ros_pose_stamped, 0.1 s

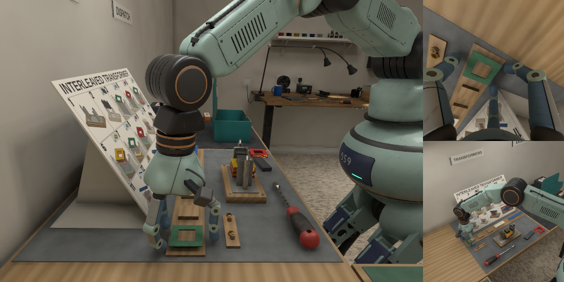R 583 279 23, 4 0 -100, 99 -9 4, 71, tips 0 -71 147, 26 15 147, -26 15 146. Base. Camera 575 658 311, -13 -94 -31, -99 13 3
pose: {position: {x: 0.5826, y: 0.2792, z: 0.0228}, orientation: {x: 0.739, y: 0.673, z: 0.014, w: 0.015}}
gripper: {position: 0.0709}
thumb: {thumb_x: 0.0000, thumb_y: -0.0706, thumb_z: 0.1469}
index: {index_x: 0.0258, index_y: 0.0150, index_z: 0.1470}
middle: {middle_x: -0.0258, middle_y: 0.0152, middle_z: 0.1465}
base: {forward: 0.0000, left: 0.0000, turn_left: 0.000}

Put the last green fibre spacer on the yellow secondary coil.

pose: {position: {x: 0.5827, y: 0.2794, z: 0.0228}, orientation: {x: 0.739, y: 0.673, z: 0.015, w: 0.015}}
gripper: {position: 0.0638}
thumb: {thumb_x: 0.0000, thumb_y: -0.0616, thumb_z: 0.1479}
index: {index_x: 0.0228, index_y: 0.0130, index_z: 0.1480}
middle: {middle_x: -0.0228, middle_y: 0.0132, middle_z: 0.1475}
